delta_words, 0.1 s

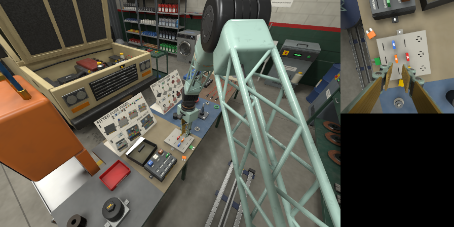R 110 774 650, -1 100 -2, -58 1 81, 30. Camera 871, 0 67 75, 100 0 0

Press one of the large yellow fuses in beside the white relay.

R right 32 down 23 away 40 tipaway 2 cw 5 tipright 1
